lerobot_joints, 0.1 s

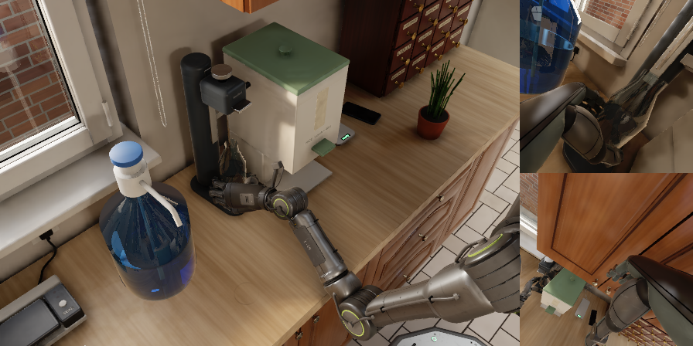R joints 147 17 6 15 -113 17, 591 -43 1752, 0 0 -100, 100 0 0, 114, tips 18 -13 147, 25 124 148, 5 125 149, -15 125 145, -33 123 122. L joints 24 6 95 -14 -53 93, 816 255 975, 76 -44 -47, -50 -87 0, 87, tips 18 -3 148, 25 -108 150, 4 -108 149, -15 -108 145, -33 -110 129. Torso joints 795. Camera 57 865 2015, 50 -48 -72, -69 -72 -1
{"right_j1.pos": 146.7, "right_j2.pos": 17.1, "right_j3.pos": 5.6, "right_j4.pos": 14.8, "right_j5.pos": -113.3, "right_j6.pos": 16.6, "right_grip.pos": 100, "right_thumb_x.pos": 17.7, "right_thumb_y.pos": -12.7, "right_thumb_z.pos": 147.0, "right_index_x.pos": 25.1, "right_index_y.pos": 124.1, "right_index_z.pos": 148.4, "right_middle_x.pos": 4.7, "right_middle_y.pos": 124.6, "right_middle_z.pos": 149.1, "right_ring_x.pos": -14.9, "right_ring_y.pos": 125.1, "right_ring_z.pos": 144.7, "right_little_x.pos": -33.4, "right_little_y.pos": 123.0, "right_little_z.pos": 122.4, "left_j1.pos": 24.3, "left_j2.pos": 5.9, "left_j3.pos": 94.8, "left_j4.pos": -14.2, "left_j5.pos": -53.0, "left_j6.pos": 93.2, "left_grip.pos": 76, "left_thumb_x.pos": 17.8, "left_thumb_y.pos": -3.5, "left_thumb_z.pos": 148.2, "left_index_x.pos": 24.9, "left_index_y.pos": -107.6, "left_index_z.pos": 149.6, "left_middle_x.pos": 4.3, "left_middle_y.pos": -108.1, "left_middle_z.pos": 149.2, "left_ring_x.pos": -15.1, "left_ring_y.pos": -108.4, "left_ring_z.pos": 145.1, "left_little_x.pos": -32.9, "left_little_y.pos": -110.1, "left_little_z.pos": 128.5, "t1.pos": 795.4}

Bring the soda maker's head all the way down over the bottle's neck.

{"right_j1.pos": 146.8, "right_j2.pos": 17.1, "right_j3.pos": 5.5, "right_j4.pos": 14.8, "right_j5.pos": -113.2, "right_j6.pos": 16.6, "right_grip.pos": 100, "right_thumb_x.pos": 17.7, "right_thumb_y.pos": -12.6, "right_thumb_z.pos": 147.0, "right_index_x.pos": 25.1, "right_index_y.pos": 124.1, "right_index_z.pos": 148.4, "right_middle_x.pos": 4.7, "right_middle_y.pos": 124.6, "right_middle_z.pos": 149.1, "right_ring_x.pos": -14.9, "right_ring_y.pos": 125.1, "right_ring_z.pos": 144.7, "right_little_x.pos": -33.4, "right_little_y.pos": 122.9, "right_little_z.pos": 122.4, "left_j1.pos": 22.3, "left_j2.pos": 6.9, "left_j3.pos": 99.0, "left_j4.pos": -12.7, "left_j5.pos": -55.2, "left_j6.pos": 92.1, "left_grip.pos": 87, "left_thumb_x.pos": 17.8, "left_thumb_y.pos": 4.3, "left_thumb_z.pos": 148.2, "left_index_x.pos": 24.9, "left_index_y.pos": -115.4, "left_index_z.pos": 149.6, "left_middle_x.pos": 4.9, "left_middle_y.pos": -115.8, "left_middle_z.pos": 149.2, "left_ring_x.pos": -15.1, "left_ring_y.pos": -116.1, "left_ring_z.pos": 145.1, "left_little_x.pos": -32.9, "left_little_y.pos": -116.7, "left_little_z.pos": 126.0, "t1.pos": 795.4}
